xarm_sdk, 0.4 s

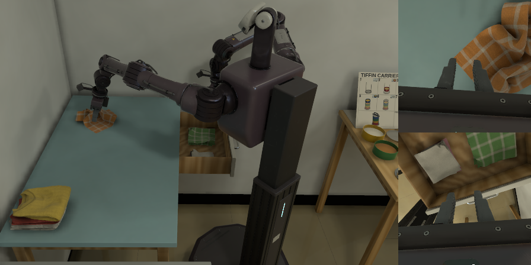R 365 -103 988, -4 5 -100, 54 -84 -7, 30. L 690 359 937, 16 20 -97, 78 -63 0, 27. Base. Camera -686 975 1868, 60 -56 -57, -66 -75 4
right.set_servo_cartesian([364.6, -103.2, 987.9, -176.3, 0.2, 32.8])
right.set_gripper_position(233)
left.set_servo_cartesian([689.7, 358.8, 937.3, 180.0, -15.0, 51.0])
left.set_gripper_position(208)
base.move(0.0, 0.0, 0.0)

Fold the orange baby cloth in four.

right.set_servo_cartesian([364.5, -103.3, 987.8, -176.3, 0.2, 32.9])
left.set_servo_cartesian([692.2, 359.6, 919.8, 180.0, -15.0, 51.0])
left.set_gripper_position(212)
